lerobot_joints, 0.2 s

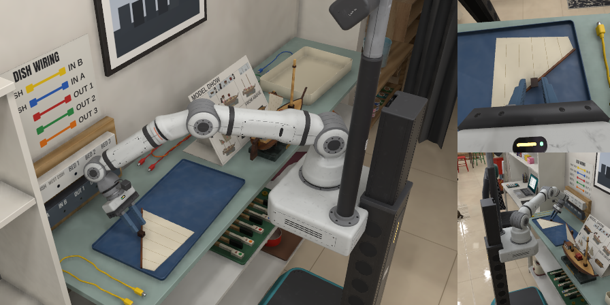R joints -39 73 49 19 90 29, 494 442 52, -60 -5 -80, -8 100 -1, 30. Torso joints 547. Base. Camera -425 1306 1224, 45 -68 -58, -83 -55 0
{"j1.pos": -38.6, "j2.pos": 73.0, "j3.pos": 49.5, "j4.pos": 19.4, "j5.pos": 89.5, "j6.pos": 28.6, "grip.pos": 27, "t1.pos": 546.6, "forward.pos": 0.0, "left.pos": 0.0, "turn_left.pos": 0.0}

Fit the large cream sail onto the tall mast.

{"j1.pos": -38.8, "j2.pos": 73.7, "j3.pos": 50.0, "j4.pos": 19.5, "j5.pos": 88.4, "j6.pos": 28.4, "grip.pos": 27, "t1.pos": 546.6, "forward.pos": 0.0, "left.pos": 0.0, "turn_left.pos": 0.0}
